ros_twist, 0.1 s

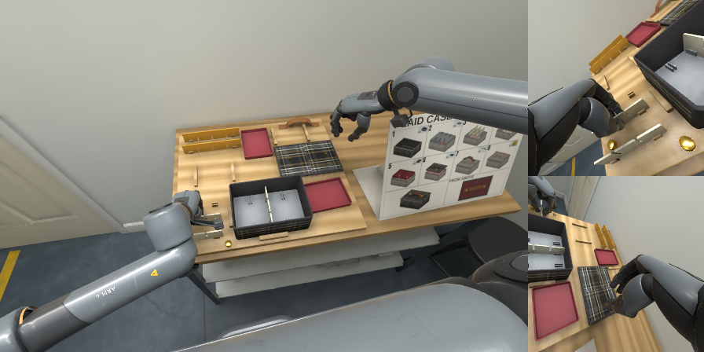R 530 -328 208, 1 0 -100, 75 66 1, 20, tips 17 28 123, 25 65 125, 6 65 125, -13 40 67. L 453 95 57, 1 1 -100, -100 5 -1, 6, tips 17 -35 124, 24 -57 125, 6 -59 125, -13 -40 67. Base. Head -13 55. Camera 121 -16 682, 56 -13 -82, -22 -98 0

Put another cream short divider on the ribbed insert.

right_twist: {linear: {x: 0.000, y: 0.000, z: 0.000}, angular: {x: 0.00, y: 0.00, z: 0.00}}
right_gripper: {position: 0.021}
right_thumb: {thumb_x: 0.000, thumb_y: 0.000, thumb_z: 0.000}
right_index: {index_x: 0.000, index_y: 0.000, index_z: 0.000}
right_middle: {middle_x: 0.000, middle_y: 0.000, middle_z: 0.000}
right_ring: {ring_x: 0.000, ring_y: 0.000, ring_z: 0.000}
left_twist: {linear: {x: 0.000, y: 0.000, z: 0.000}, angular: {x: 0.00, y: 0.00, z: 0.00}}
left_gripper: {position: 0.000}
left_thumb: {thumb_x: 0.000, thumb_y: -0.011, thumb_z: 0.000}
left_index: {index_x: 0.000, index_y: 0.000, index_z: 0.000}
left_middle: {middle_x: 0.000, middle_y: 0.013, middle_z: 0.000}
left_ring: {ring_x: 0.000, ring_y: 0.000, ring_z: 0.000}
cmd_vel: {linear: {x: 0.000, y: 0.000}, angular: {z: 0.00}}
head: {pan: 0.00, tilt: 0.00}
